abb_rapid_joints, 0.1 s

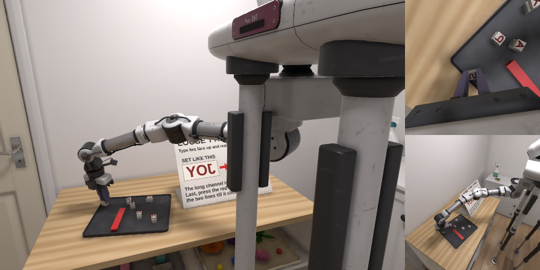R joints -33 92 -118 42 -79 78 118, 701 512 843, 15 -14 -98, -69 -73 0, 18. Torso joints 681. Base. Camera -359 401 1358, 93 -29 -25, -30 -95 -3
MoveAbsJ [-33.1,91.5,-118.0,42.1,-78.7,77.9,117.6], vmax, fine, tool0;
g_MoveTo 17.7;
Set_torso [681.5];
Set_base [0.0,0.0,0.0];

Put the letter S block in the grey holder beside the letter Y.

MoveAbsJ [-27.2,95.6,-117.6,51.5,-78.5,78.1,120.0], vmax, fine, tool0;
g_MoveTo 0.0;
Set_base [-0.1,0.0,0.0];
